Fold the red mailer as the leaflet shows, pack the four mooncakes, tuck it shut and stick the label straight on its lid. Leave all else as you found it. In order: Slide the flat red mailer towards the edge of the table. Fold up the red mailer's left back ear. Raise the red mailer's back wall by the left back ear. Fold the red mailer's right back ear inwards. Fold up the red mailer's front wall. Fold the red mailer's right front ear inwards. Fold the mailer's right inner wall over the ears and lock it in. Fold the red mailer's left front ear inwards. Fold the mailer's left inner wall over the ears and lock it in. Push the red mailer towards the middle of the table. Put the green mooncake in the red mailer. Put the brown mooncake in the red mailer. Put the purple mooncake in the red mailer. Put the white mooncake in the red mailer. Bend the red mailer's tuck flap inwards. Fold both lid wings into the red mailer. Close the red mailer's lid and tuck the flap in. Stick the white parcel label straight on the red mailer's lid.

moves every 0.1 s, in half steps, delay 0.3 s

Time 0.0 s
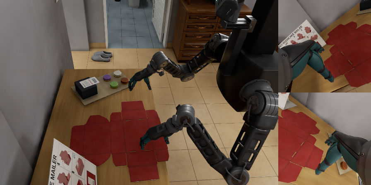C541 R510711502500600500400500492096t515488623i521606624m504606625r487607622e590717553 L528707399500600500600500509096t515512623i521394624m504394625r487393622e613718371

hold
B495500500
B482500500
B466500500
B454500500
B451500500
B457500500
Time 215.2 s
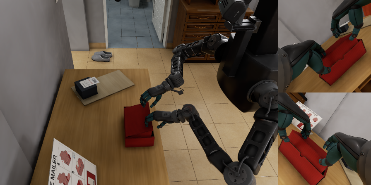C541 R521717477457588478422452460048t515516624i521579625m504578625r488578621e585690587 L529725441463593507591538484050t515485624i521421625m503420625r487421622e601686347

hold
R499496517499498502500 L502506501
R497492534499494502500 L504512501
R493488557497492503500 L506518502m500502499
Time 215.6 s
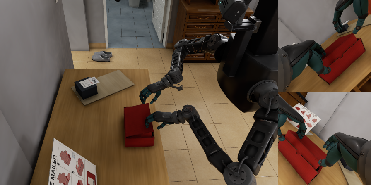C541 R520716479457587477423451460049t515514624i521579625m504579625r488579621e585689588 L529726441463593507591538484050t515485624i521421625m504420626r487421622e601686347

R490482573496490505500 L506522502
R491480582496490507500 L506524502
R492480580496490507500 L506526502m499503500
R494484563496490505500 L504524501
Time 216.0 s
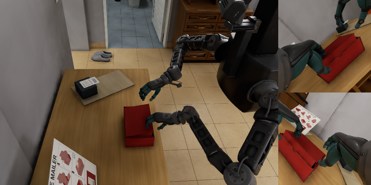C541 R519713489456586473426448457049t515514624i521579625m504579625r488579621e591675599 L530728441463593507591538484050t515485624i521421625m504420625r487421622e602687348

R495490546497492503500 L503524500
R498496524 L501520498
L501514498m501503500
Lm501503500
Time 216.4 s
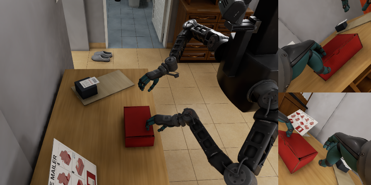C541 R518710502454583469431444453049t515514624i521579625m504579625r488579621e598655606 L531733442463593507591538484050t515485624i521421625m503420625r487421622e603689348

hold
Lm500504500
hold
hold
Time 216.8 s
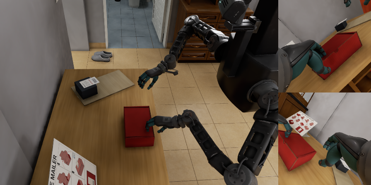C541 R517709504454583468432444453049t515514624i521579625m504579625r488579621e599654606 L530734441462592507591538484050t515485624i521421625m504420625r487421622e603690348

Rt500497501i499504501m500496498r500499500
Rt500489502i498513502m500479488r500487496 Lm501504501
Rt500481500i496519500m501467468r501470479
Rt500478498i495518498m502473459r502463456 Lm501505501
Ri496514497m502487468r502477453
Rm501499483r501492472
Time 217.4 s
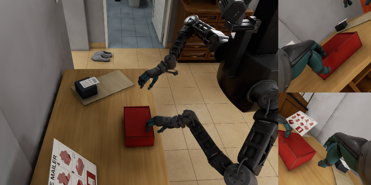C541 R517709504454583468432444453055t515504626i519592627m505556611r488563615e599654606 L530734441462592507591539484050t515485624i521421625m504420625r487421622e603690348

Ri500503499m500499492r501499490
Rm500499495r500500495
R497500503t500510502i500495502r500501496 L503504497t500495500i500505500m500508500r500506500
R478500513499502502500t500516502i500483502m500500499 L503472487500504494500m500506500e497470482
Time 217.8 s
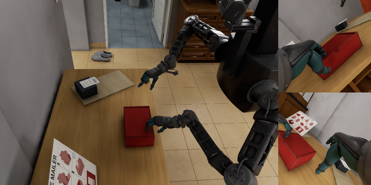C541 R517709504454583468432444453072t515488623i515606624m506544577r490539570e599654606 L530734441462592507591539484049t515485624i521421625m504421625r487421622e603690348

R457498526497504503500t500514501 L498440475498512490500i500505500r500506500
R428498539498508506500t500509500i500488500 L479436463499522486500t499496500i500505500m500505499r500505500
R406500552496510507500t500508499i500491499 L461458459498530480500i500505500
R397502560495510509500t500510500i500490500 L453474460498534480500t500497500
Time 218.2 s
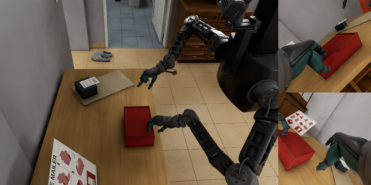C541 R513709507453582468432443454049t515502625i515590626m506543574r490540566e598654606 L531728439465593507591536480040t516481624i521426626m504427626r487427622e603684345

R397502560495510509500t500510500i500488500 L453482463500534479500t501500500i500501500m499500500
R398504558496510507500t500511500i500488500 L453488463498534477500t501492499i500505499m500502500
R397502557495510509500t500509500i500495500 L453488463498534477500t500498500i500500499m500501500
R396502558495510509500t500508500i500495500 L452488464498534480500t500492499i500504499m500502500
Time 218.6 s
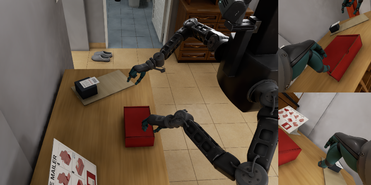C541 R492709519446578469432437461033t515513625i515578626m506543574r490540566e596660605 L523722431482597512588522458033t515478624i521431626m504430625r487430622e602669338

R397502560497512510500t501506499i501490498m500500499r500500499 L452488467498534480500t499502501i500498501m500500501
R398504558497512510500t500503500i499497500m500501500r501500500 L462490473499528483500i500498501
R400510557498510509500t501511498i501490498m500500499r500500499 L475492484500520487500m500499500
R402528553498510509500t500499500i499502501m500500501r500500501 L489498491501512493500
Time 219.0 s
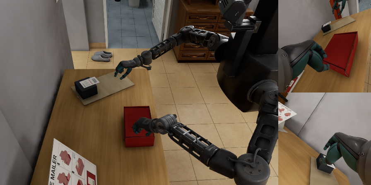C541 R470709532439573470434432468018t515523625i516569625m506543574r490540566e591672600 L513719423500599513577509437025t515472624i521433625m504432625r487430622e596660340

R410546550498510509500t500498500i500503500
R434554538498508506500
R454542527499506504500
R476522516
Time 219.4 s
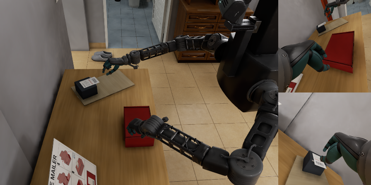C541 R447716545432568473437427475015t515525624i516568625m506544575r490540566e582687588 L510718421507599513571504430030t515476625i521431626m504431625r487430622e593660342

R492508506
hold
hold
hold
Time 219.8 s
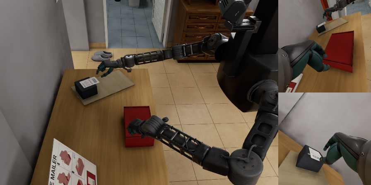C541 R442720548431567474437426476016t515525624i516569625m506544575r490540566e578693580 L510718421507599513571504430030t515476625i521431626m504431625r487430622e593660342

hold
L499500502
hold
hold
hold
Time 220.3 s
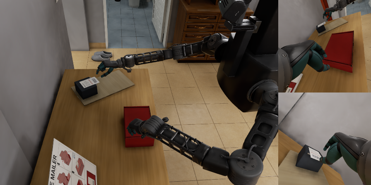C541 R442720548431567474437426476016t515525624i516569625m506544575r490540566e578693580 L510718421507599513571504430030t515476625i521431626m504431625r487430622e593660342

R501514498495500512500e512556455
R500530500491498523500e516590414
R503548497489500525500
R494538495491500523500
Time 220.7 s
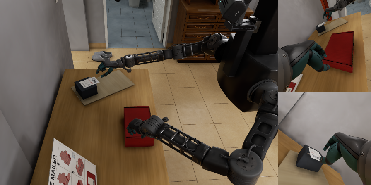C541 R442720548428564474440424477016t515525624i516569625m506544575r490540566e579697577 L509718421507599513571505430030t515476625i521431626m504431625r487430622e593660342

R479526490494500516500
R470514485
R473508485
R481506489 L500502500
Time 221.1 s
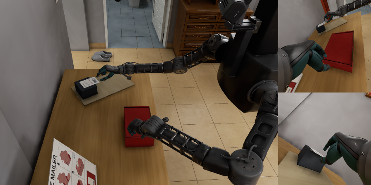C541 R441728546419551469452414482016t515525624i516569625m506544575r490540566e577708559 L510718421507599513571504430030t515476625i521431626m504431625r487430622e593660342

hold
hold
hold
R500500500
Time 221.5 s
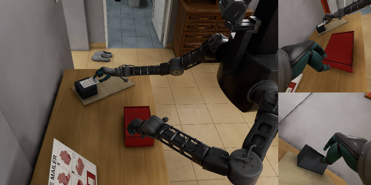C541 R436730544419550469453414482016t515525624i516569625m506544575r490540566e572706555 L510718421507599513571504430030t515476625i521431626m504431625r487430622e593660342

Rt500505500i500497500
hold
hold
Rt500504500i500497500
hold
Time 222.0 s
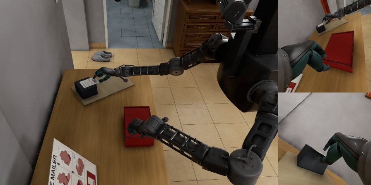C541 R436730544419550469453414482014t515527624i516568625m506544575r490540566e572706555 L510718421507599513571504430030t515476625i521431626m504431625r487430622e593660342

Rt500503500i500497500
Rt500503500i500497500
Rt500504500i500497500
Ri500497500
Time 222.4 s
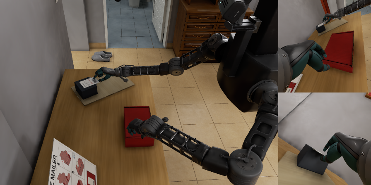C541 R436730544419550469453414482007t515532624i516564625m506544575r490540566e572706555 L510718421507599513571504430030t515476625i521431626m504431625r487430622e593660342

Rt500504500i500496500
Rt500504500
Ri500496500
Rt499504500i500496500
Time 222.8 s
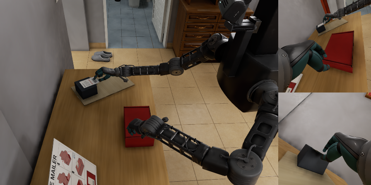C541 R436730544419550469453414482002t516535624i516561625m506544575r490540566e572706555 L510718421507599513571504430030t515476625i521431626m504431625r487430622e593660342

Rt499504500i500496500
Rt500504500i501496500
Rt500503500
Rt501504499i501496499m500500499r500500499
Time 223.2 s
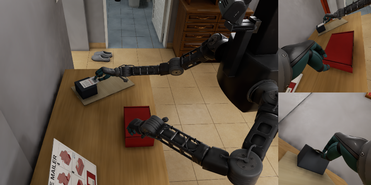C541 R436730544419550469453414482000t515540624i516556625m506544575r490540566e572706555 L510718421507599513571504430030t515476625i521431626m504431625r487430622e593660342

Rt501508497i501492497m500500497r500500497
Rt501511495i501489495
Rm500500497r500500497
Rt501511496i502489496m500500497r500500497
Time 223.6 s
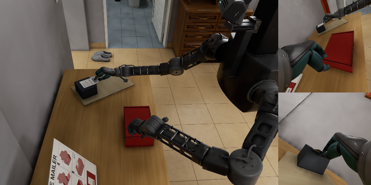C541 R436729544419550469453414482000t515541625i517555626m506544574r490540566e572706555 L510718421507599513571504430030t515476625i521431626m504431625r487430622e593660342

Rm500500497r500500497
Rm500500497r500500497
Rm500500497r500500497
Rm500500497
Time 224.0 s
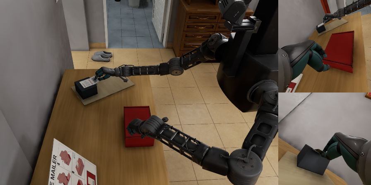C541 R436729544419550469453414482000t515543624i516555625m506544570r490540562e572706555 L509718421507599513571504430030t515476625i521431626m504431625r487430622e593660342

Rm500500497r500501497
R500498500
R498480499m500500497
R495456496i502489496m500501498r500501499
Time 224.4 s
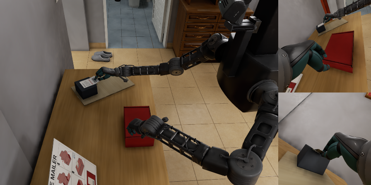C541 R436729544419550469453414482000t515543624i516555625m506544566r490541558e572706555 L509718421507599513571504430030t515476625i521431626m504431625r487430622e593660342

R494426495
R495406493
R507404482499504502500
R524418465497508500500
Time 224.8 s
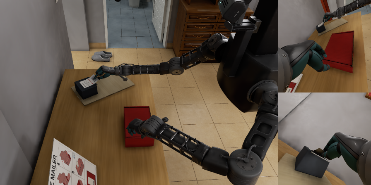C541 R435723543419551469453414482000t515544624i517554625m506545563r490542556e573705559 L509718421507599513571504430030t515476625i521431626m504431625r487430622e593660342

R549454442497510497500
R568484426497514497500
R576502420496516499500
R576502420496516499500
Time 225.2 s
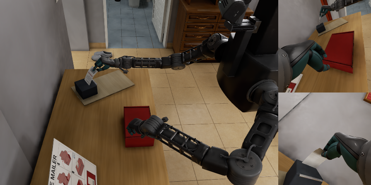C541 R438704538418550472452414485000t515544624i517554625m506545563r490542556e579704570 L509718421507599513571504430030t515476625i521431626m504431625r487430622e593660342

R574502421496518499500e548538478
R573500423497518500500
R573502423497516500500
R574504421496516499500
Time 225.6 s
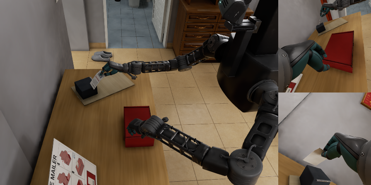C541 R456705520416552482449414494000t515544624i517554625m506545563r490542556e591712568 L510718421507599513571504430030t515476625i521431626m504431625r487430622e593660342

R573502423496516499500e545540438
R573500423496518499500e543534434
R573502423496518499500
R573504423496516499500
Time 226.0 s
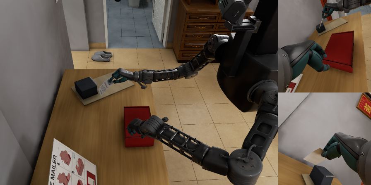C541 R470705506415552490448415502000t515544624i517554625m506545563r490542556e601721556 L510718421507599513571504430030t515476625i521431626m504431625r487430622e593660342

R574504421497516497500e533520439 L501500498
R573502423497516497500e504508467
R572502425496516499500e483500483
R572504425496516499500e469498481
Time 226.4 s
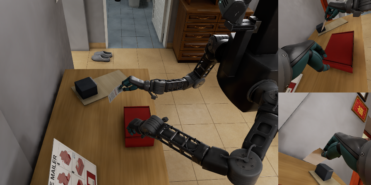C541 R488707487415553501447416512000t515544624i517554625m506545563r490542556e610727541 L510718421507599513571504430030t515476625i521431626m504431625r487430622e593660342

R573506423496518499500e461496472
R571504426496518499500e459494462
R557504438496514499500e467494462
R539504457498508499500e486498464
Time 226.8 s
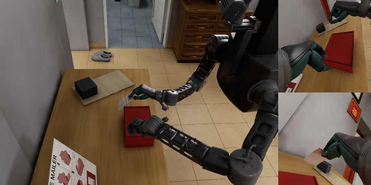C541 R502707473416554508449417520000t515544624i517554625m506545563r490542556e605726536 L510718421507599513571504430030t515476625i521431626m504431625r487430622e593660342

R521502478500504497500e498502477
hold
R500500500500500500500
hold
